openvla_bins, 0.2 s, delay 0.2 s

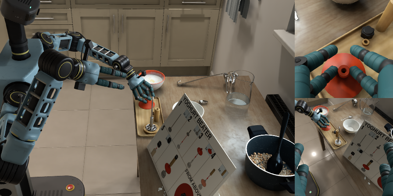R -135 -66 1063, 44 9 89, 87 21 -45, 112, tips 19 -66 131, 19 66 131, -19 66 131, -19 -66 131. L 6 0 1702, 62 78 7, -51 48 -71, 17, tips 19 16 131, 19 -17 131, -19 -17 131, -19 16 131. Base. Camera 1778, 3 -82 -58

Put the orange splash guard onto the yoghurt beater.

128 128 128 128 128 128 255 128 128 128 128 128 128 128 128 128 128 128 128 128 128 128 128 128 128 5 128 124 126 128 133 126 128 134 127 128 122 127 128 128 128
